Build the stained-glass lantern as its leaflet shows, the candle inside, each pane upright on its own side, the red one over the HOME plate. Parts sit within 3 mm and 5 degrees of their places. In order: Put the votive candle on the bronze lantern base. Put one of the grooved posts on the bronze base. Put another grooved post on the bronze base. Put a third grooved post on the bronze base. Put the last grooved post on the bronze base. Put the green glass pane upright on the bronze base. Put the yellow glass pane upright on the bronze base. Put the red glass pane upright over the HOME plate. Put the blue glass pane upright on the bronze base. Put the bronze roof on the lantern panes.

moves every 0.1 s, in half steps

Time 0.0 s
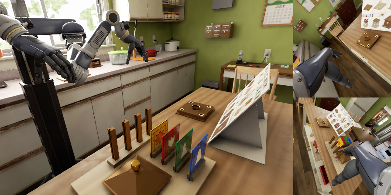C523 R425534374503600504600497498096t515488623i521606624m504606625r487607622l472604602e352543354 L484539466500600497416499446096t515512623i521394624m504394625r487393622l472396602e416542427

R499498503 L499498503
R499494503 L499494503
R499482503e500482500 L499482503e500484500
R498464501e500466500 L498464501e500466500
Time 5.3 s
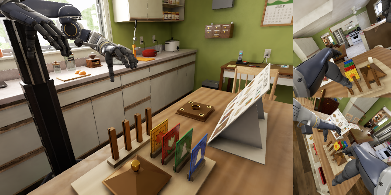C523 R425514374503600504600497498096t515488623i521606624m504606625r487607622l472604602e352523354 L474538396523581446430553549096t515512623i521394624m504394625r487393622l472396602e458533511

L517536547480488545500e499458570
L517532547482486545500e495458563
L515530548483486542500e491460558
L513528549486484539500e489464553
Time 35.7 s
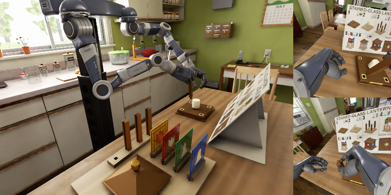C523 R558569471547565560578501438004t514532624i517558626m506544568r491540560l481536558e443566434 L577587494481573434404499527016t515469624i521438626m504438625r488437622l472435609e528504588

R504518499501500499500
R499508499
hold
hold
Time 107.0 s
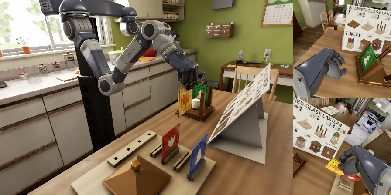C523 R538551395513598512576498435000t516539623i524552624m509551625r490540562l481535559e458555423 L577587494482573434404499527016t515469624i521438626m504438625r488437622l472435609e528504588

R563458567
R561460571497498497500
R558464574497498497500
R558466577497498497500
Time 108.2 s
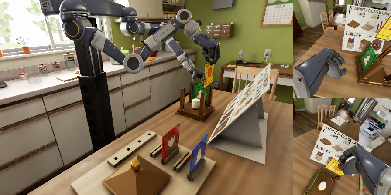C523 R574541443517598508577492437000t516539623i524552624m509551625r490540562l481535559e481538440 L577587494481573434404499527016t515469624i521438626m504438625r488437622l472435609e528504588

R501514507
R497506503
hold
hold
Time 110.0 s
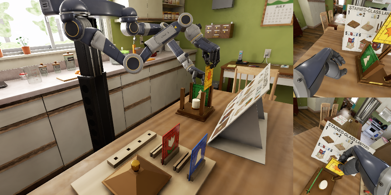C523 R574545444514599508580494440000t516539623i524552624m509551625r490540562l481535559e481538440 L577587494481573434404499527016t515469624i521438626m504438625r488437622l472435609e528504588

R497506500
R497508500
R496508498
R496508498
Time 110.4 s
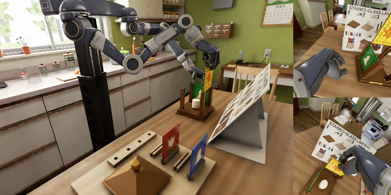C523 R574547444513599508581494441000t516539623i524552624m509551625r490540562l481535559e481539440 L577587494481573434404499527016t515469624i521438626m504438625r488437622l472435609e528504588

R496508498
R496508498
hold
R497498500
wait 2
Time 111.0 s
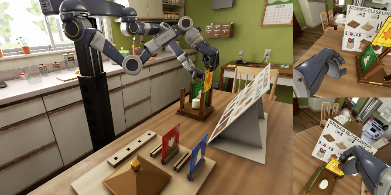C523 R574548444513599508580494441000t516539623i524552624m509551625r490540562l481535559e480540440 L577587494481573434404499527016t515469624i521438626m504438625r488437622l472435609e528504588

R496524498
R496550498
R496568498500502500500
R499570499
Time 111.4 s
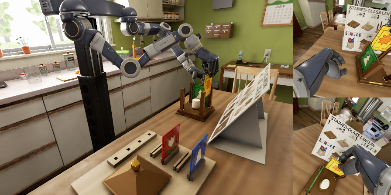C523 R574558444513599508580494441000t516539623i524552624m509551625r490540562l481535559e477544440 L577587494481573434404499527016t515469624i521438626m504438625r488437622l472435609e528504588

R497574500
R497570500
R496554498
R496534498500500497500
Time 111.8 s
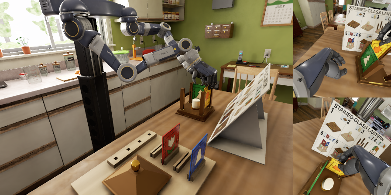C523 R575573444513599508580494440000t516539623i524552624m509551625r490540562l481535559e473549441 L577587494481573434404499527016t515469624i521438626m504438625r488437622l472435609e528504588

R497522500
R497516500
R497510500
hold
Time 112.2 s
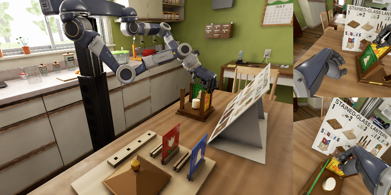C523 R575577444514599508580493440000t516539623i524552624m509551625r490540562l481535559e471550441 L577587494481573434404499527016t515469624i521438626m504438625r488437622l472435609e528504588

R496498498
hold
Rt502519492i498492496m497489494l500500501
Rt500507498i499497499m499496498
R497496500t500499500i500501500m500501500l501500500
Rt500498500i500502500m500502500l501500500
R497492500t500497500i500503500m500503500
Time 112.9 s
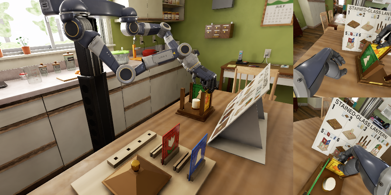C523 R575577444514599508580493440001t516537624i524553625m509553625r490540562l481535560e471550441 L577587494481573434404499527016t515469624i521438626m504438625r488437622l472435609e528504588

R497476500t500496500i500504500m500504500
R496458496t499489500i500511500m500514499r500500502l500501500
R488450487t499492501i500510501m499512500
R477448472t499495500i500508501
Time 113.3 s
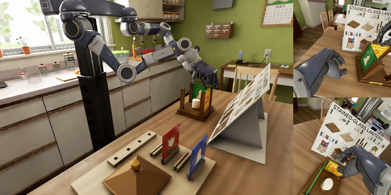C523 R574569443514599508580493440020t515528624i524562625m509564625r490540563l480535560e472549440 L577587494481573434404499527016t515469624i521438626m504438625r488437622l472435609e528504588

R462462446501502501500m498503500r500500502l500501500
R446478422m498501500
R437492412501502501500i500501500r500500502l500501500
R437498412504502502500l500501500
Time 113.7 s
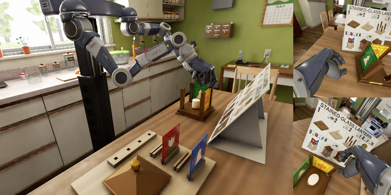C523 R564564428514599508579494439023t515528624i524566625m506567625r491540565l480536560e466553435 L577587494481573434404499527016t515469624i521438626m504438625r488437622l472435609e528504588

R438502413l500501500e462520467
R438502413501502501500l500501500
R437502412501504501500l500501500
R437502412l500501500
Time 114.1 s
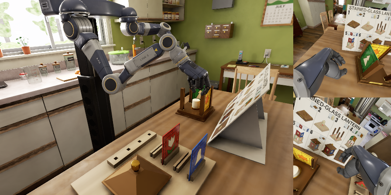C523 R550564409513599510578496438024t515528624i524566625m506567625r490540566l479537560e457558429 L577587494481573434404499527016t515469624i521438626m504438625r488437622l472435609e528504588

R437502412503502503500l500501500
R438502413503504503500l500501500
R438502413
R437500412503502500500
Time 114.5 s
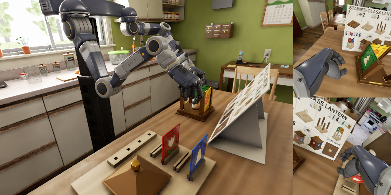C523 R537565390512599511577498436024t515528624i524566625m506567625r490540566l479539560e451560425 L577587494481573434404499527016t515469624i521438626m504438625r488437622l472435609e528504588

R435502413503502500500
R437506414501504501500
R441510419501504501500
R447514426
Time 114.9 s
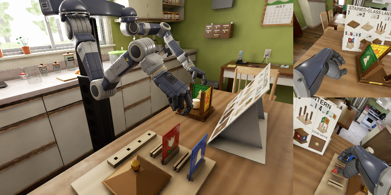C523 R524566372511599513575500434024t515528624i524566625m506567625r490540566l479539560e446560420 L577587494482573434404500527016t515469624i521438626m504438625r488437622l472435609e528504588

R462518448
R476520470
R489514488
R495506497500500500500
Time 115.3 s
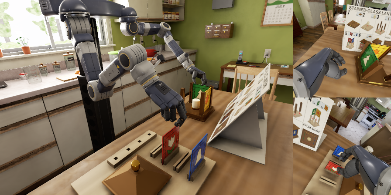C523 R518570364511599513575500434024t515528624i524566625m506567625r490540566l479539560e444561419 L577587494482573435404499527016t515469624i521438626m504438625r488437622l472435609e528504588

hold
hold
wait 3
R500498503
hold
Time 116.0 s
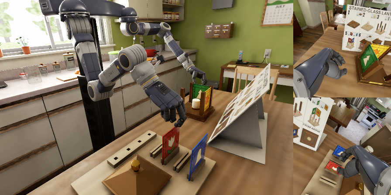C523 R518570364511599513575500434024t515528624i524566625m506567625r490540566l479539560e444561419 L577587494482573434404499527016t515469624i521438626m504438625r488437622l472435609e528504588

hold
hold
R499520499t500504500i500495500m500496500
R499540499
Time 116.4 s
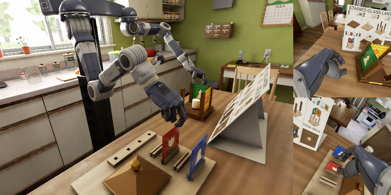C523 R518572364511599513575500434023t515528624i524566625m506566625r490540566l479539560e444561420 L577587494482573434404499527016t515469624i521438626m504438625r488437622l472435609e528504588

R499546501i500495500m500495500
R499538501t500503500i500494500m500495500
R497522500t500503500i500495500m500495500
Ri500494500m500495500
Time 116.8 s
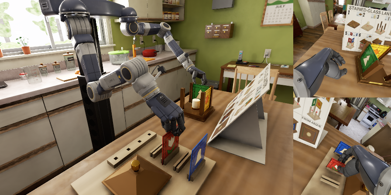C523 R518580364511599513575500434011t515533624i524558626m506560625r490540566l479539560e441563422 L577587494482573434404499527016t515469624i521438626m504438625r488437622l472435609e528504588

Rt500503500i500494499m500495500
Rt500503500i500494500m500495500
Rt500503500m500495500
Rt500503500i499497500m500495500
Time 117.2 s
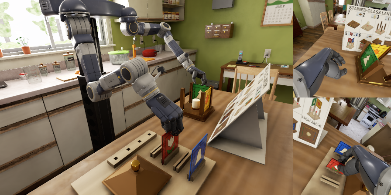C523 R518580364511599513575500434002t515536624i524552626m506554625r490540566l479539560e441563422 L577587494482573434404499527016t515469624i521438626m504438625r488437622l472435609e528504588

Rt500499500m500500499
Rt501510497i498494498m500497498r500500499l500501499
Rt502520492i497490495m499492495r500500497l500500497
Rt503527488i496487494m499489494
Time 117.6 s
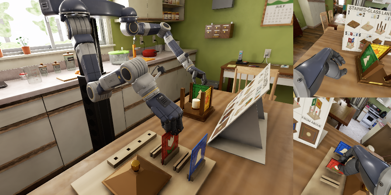C523 R518580364511599513575500434000t515537624i524551626m506551624r491540565l479539559e441563422 L577587494482573434404499527016t515469624i521438626m504438625r488437622l472435609e528504588

Rr500500497l501500497
Ri497486494m499489494r499500497l501501497
Rl502498501
hold
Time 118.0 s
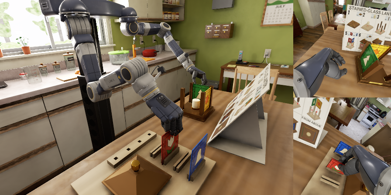C523 R518580364511599513575500434000t515538623i523551625m504551624r490540561l479539555e441563422 L577587494482573434404499527016t515469624i521438626m504438625r488437622l472435609e528504588

hold
Rl502498502
Rt503525489i496486493m502489494
Rl502499502
hold
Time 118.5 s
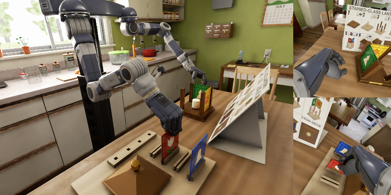C523 R518580364511599513575500434000t514538623i521550625m502550624r490540561l481536558e441563422 L577587494482573434404499527016t515469624i521438626m504438625r488437622l472435609e528504588

hold
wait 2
R497480500
R500458503
R508444515
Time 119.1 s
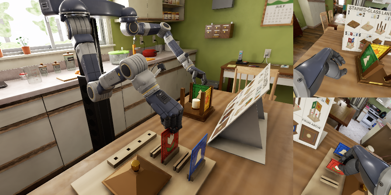C523 R519576364512599513575500434000t514538623i521551625m502550624r490540561l481535559e442562421 L577587494482573434404499527016t515469624i521438626m504438625r488437622l472435609e528504588

R517442533
R530444557
R540452574
R545458583499498499500
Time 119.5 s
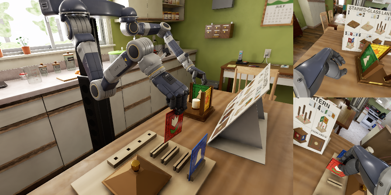C523 R525565375512599513575500434000t514538623i521551625m502550624r490540561l481535559e447560421 L577587494482573434404499527016t515469624i521438626m504438625r488437622l472435609e528504588

R548462586e525492507
R546462587499498499500
R543464587
R541466587500498497500
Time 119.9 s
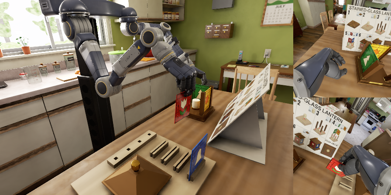C523 R536557394512599512576498435000t514538623i521551625m502550624r490540561l481535559e453558424 L577587494481573434404499527016t515469624i521438626m504438625r488437622l472435609e528504588

R539464589499498496500
R535464593497498497500
R530466594
R528466594499498499500
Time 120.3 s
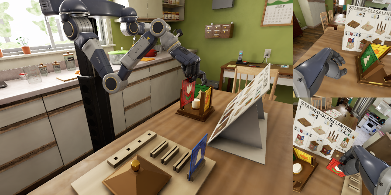C523 R544549414514598510577496436000t514538623i521551625m502550624r490540561l481535559e461555428 L577587494482573434404499527016t515469624i521438626m504438625r488437622l472435609e528504588

R523468595499498496500
R519470596
R516472599499498499500
R512474600
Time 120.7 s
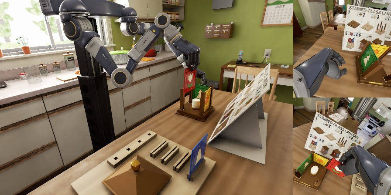C523 R550543436516598509577493437000t514538623i521551625m502550624r490540561l481535559e468551435 L577587494482573434404499527016t515469624i521438626m504438625r488437622l472435609e528504588

R509480600
R508488595
R505496587
R502506562
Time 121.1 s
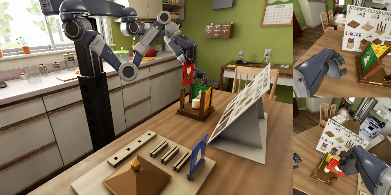C523 R552541457516598509578493437000t514538623i521551625m502550624r490540561l481535559e474548443 L577587494481573434404499527016t515469624i521438626m504438625r488437622l472435609e528504588

R501512534e500500508
R499510514e497502500
R498504504e499502499
R496500501
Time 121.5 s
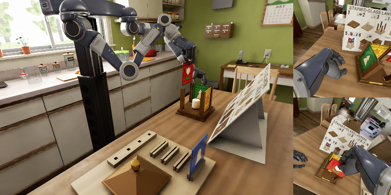C523 R553543462516598509578493437000t514538623i521551625m502550624r490540561l481535559e474548445 L577587494481573434404499527016t515469624i521438626m504438625r488437622l472435609e528504588

R496498501499500499500
hold
hold
hold
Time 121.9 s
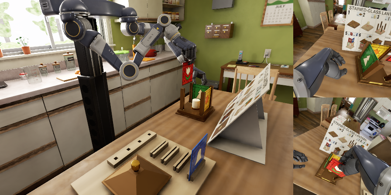C523 R553543462517598509577492437000t514538623i521551625m502550624r490540561l481535559e474548445 L577587494481573434404499527016t515469624i521438626m504438625r488437622l472435609e528504588

hold
R496498496
hold
hold
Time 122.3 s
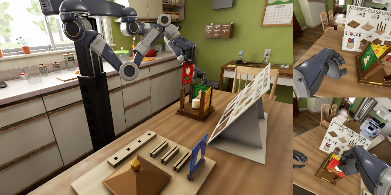C523 R553543461517598509578492437000t514538623i521551625m502550624r490540561l481535559e474548444 L577587494481573434404499527016t515469624i521438626m504438625r488437622l472435609e528504588

hold
R496500498500498500500
R496502498500496500500
R499502499501494499500
R500502500501492499500
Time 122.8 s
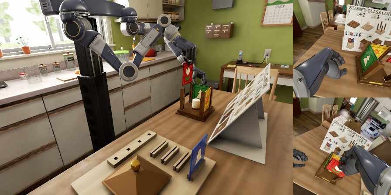C523 R553543462516598509579493439000t514538623i521551625m502550624r490540561l481535559e473549444 L577587494481573434404499527016t515469624i521438626m504438625r488437622l472435609e528504588

R499504499501490499500
R499504499501492499500
R499506499500494500500
R497508500
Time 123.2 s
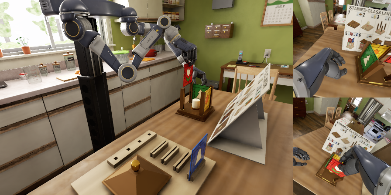C523 R553545462516598511583493444000t514538623i521551625m502550624r490540561l481535559e472550443 L577587494481573434404499527016t515469624i521438626m504438625r488437622l472435609e528504588

R496510501
R497510500
R497508500
R496508498
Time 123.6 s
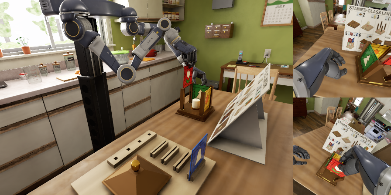C523 R553547462516598511583493445000t514538623i521551625m502550624r490540561l481535559e471551443 L577587494481573434404499527016t515469624i521438626m504438625r488437622l472435609e528504588

R496508498
hold
hold
hold
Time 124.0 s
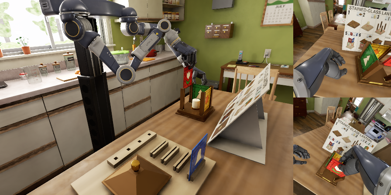C523 R553549462516598511583493445000t514538623i521551625m502550624r490540561l481535559e470552443 L577587494481573434404499527016t515469624i521438626m504438625r488437622l472435609e528504588

R497524500
R497550500
R497566500
R497570500
